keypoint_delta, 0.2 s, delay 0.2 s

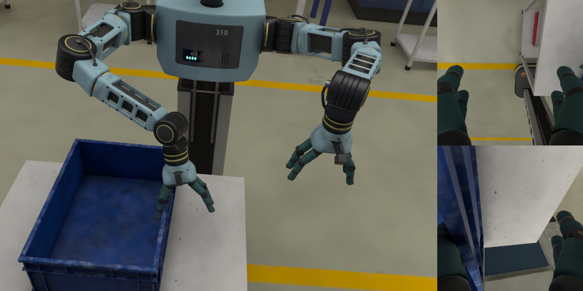R -16 828 698, 20 93 -32, 98 -18 11, 112, tips 19 -67 131, 19 66 131, -19 66 131, -19 -67 130. L 286 641 667, 0 100 0, -100 0 3, 112, tips 19 66 131, 19 -66 131, -19 -66 131, -19 66 131. Camera 948, 6 66 75, 100 -8 0

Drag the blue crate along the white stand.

R590500500502500498501499498t500501500i500500500m500500500r500504502 L500500500501500500501500500
